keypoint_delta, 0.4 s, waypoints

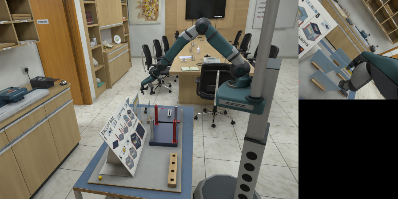R -40 555 1353, 2 99 12, -99 0 16, 25, tips 15 19 124, 16 74 125, 6 43 74. Base. Camera 807, -2 41 91, 100 4 0

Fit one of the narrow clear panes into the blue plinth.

R500591498497499500506499498t501500500i500500500m500500500 B500500500
